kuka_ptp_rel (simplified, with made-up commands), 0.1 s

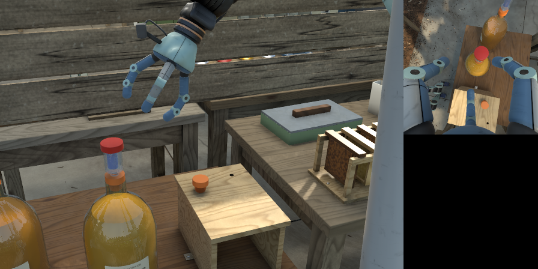R joints -26 27 87 39 61 21, 435 376 1087, -19 56 -80, 93 -16 -33, 89, tips 0 -53 146, 46 26 146, -46 26 146. Torso joints 292. Base. Camera -343 486 1406, 86 -25 -44, -27 -96 1

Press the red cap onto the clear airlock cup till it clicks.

PTP_REL {A1 1.66, A2 -0.23, A3 1.12, A4 3.16, A5 1.59, A6 -3.01}
GRIP(89.6)
